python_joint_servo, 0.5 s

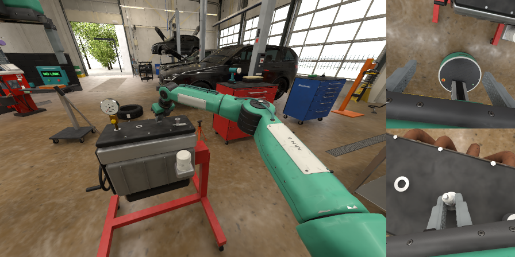R joints 105 17 -96 59 94 -61 16, 845 -59 37, 50 27 -82, 47 -88 -1, 16. L joints 148 16 -135 50 144 -111 21, 616 236 336, 0 0 -100, 0 -100 0, 110. Torso joints 446. Camera 145 -28 335, 84 -28 -47, -32 -95 0
right.servo_j([1.824, 0.298, -1.675, 1.034, 1.635, -1.071, 0.279])
right.gripper.move(0.016)
left.servo_j([2.584, 0.283, -2.358, 0.872, 2.520, -1.941, 0.372])
left.gripper.move(0.110)
torso.move(0.446)

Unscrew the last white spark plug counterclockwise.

right.servo_j([1.719, 0.204, -1.444, 0.641, 1.944, -1.324, -0.756])
right.gripper.move(0.000)
left.servo_j([2.587, 0.286, -2.359, 0.881, 2.520, -1.937, 0.375])
torso.move(0.447)
